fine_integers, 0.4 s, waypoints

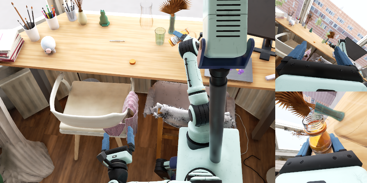R 75 -808 117, 71 -68 -17, -43 -24 -87, 60. L 271 66 389, 18 -98 -7, -91 -19 38, 94. Camera 89 533 1341, 12 -58 -81, -99 -15 -4
7528,-80836,11697,-13616,17939,-18805,5970,27057,6568,38874,15312,-8406,10259,9400

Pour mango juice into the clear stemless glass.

7716,-80808,12297,-11655,17763,-18355,4973,27053,6623,38871,15307,-8403,10259,9400
